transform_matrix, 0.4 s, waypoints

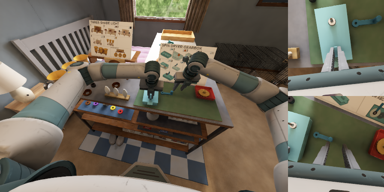R 640 -162 97, 33 5 -94, 14 -99 -1, 42. L 576 20 61, 26 0 -97, 0 -100 0, 11. Base. Camera 131 10 563, 66 8 -75, 13 -99 0
right matrix: 0.932 0.142 0.332 0.640 0.132 -0.990 0.053 -0.162 0.336 -0.005 -0.942 0.097; gripper: 0.042
left matrix: 0.967 0.002 0.255 0.576 0.002 -1.000 -0.002 0.020 0.255 0.002 -0.967 0.061; gripper: 0.011
base: 0.000 0.000 0.000

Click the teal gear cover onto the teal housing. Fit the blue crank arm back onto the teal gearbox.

right matrix: 0.933 0.142 0.331 0.642 0.132 -0.990 0.054 -0.163 0.335 -0.007 -0.942 0.096
left matrix: 0.968 0.002 0.251 0.576 0.003 -1.000 -0.002 0.020 0.251 0.003 -0.968 0.060; gripper: 0.000
